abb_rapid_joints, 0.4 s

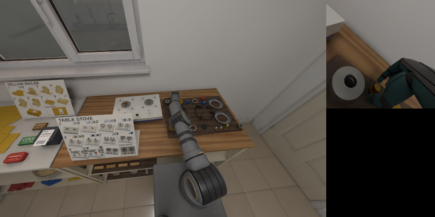R joints -13 85 -39 36 41 22 2, 747 -15 33, 14 -3 -99, 97 -21 15, 17, tips 12 18 104, 12 60 105, 6 36 62. Torso joints 583. Base. Head -6 49. Camera 18 151 753, 66 -7 -75, -10 -100 0
MoveAbsJ [-12.6,85.1,-39.2,36.3,41.5,21.6,1.8], vmax, fine, tool0;
g_MoveTo 17.4;
Set_thumb [12.4,18.1,104.3];
Set_index [12.5,60.4,105.1];
Set_middle [5.7,35.9,62.4];
Set_torso [583.4];
Set_base [0.0,0.0,0.0];
Set_head [-5.7,48.8];

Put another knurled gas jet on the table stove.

MoveAbsJ [-12.4,85.3,-39.2,36.0,41.5,21.7,1.8], vmax, fine, tool0;
g_MoveTo 7.7;
Set_thumb [12.5,25.5,104.3];
Set_index [12.5,54.2,105.1];
Set_middle [5.7,36.0,62.5];
Set_base [-0.1,-0.2,0.0];
